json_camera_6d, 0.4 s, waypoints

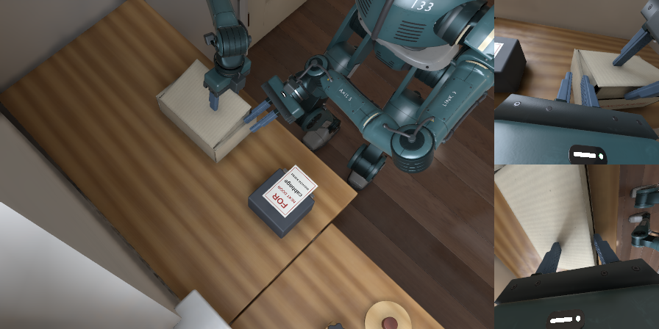R -56 -168 1275, -11 46 88, 70 -60 40, 62. L 12 -102 1266, -78 59 18, -53 -79 30, 18. Base. Camera 1239, 0 -36 -93
{"right": {"position": [-0.056, -0.168, 1.275], "rotation": [-0.710, -0.657, 0.253, 0.696, -0.598, 0.398], "gripper": 0.062}, "left": {"position": [0.012, -0.102, 1.266], "rotation": [-0.323, -0.141, -0.936, -0.531, -0.791, 0.303], "gripper": 0.018}, "base": [0.000, 0.000, 0.000]}

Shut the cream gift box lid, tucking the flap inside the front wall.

{"right": {"position": [-0.056, -0.163, 1.289], "rotation": [-0.709, -0.659, 0.253, 0.703, -0.690, 0.173], "gripper": 0.062}, "left": {"position": [0.043, -0.099, 1.243], "rotation": [-0.389, -0.211, -0.897, -0.499, -0.770, 0.398], "gripper": 0.018}, "base": [-0.001, 0.000, 0.000]}
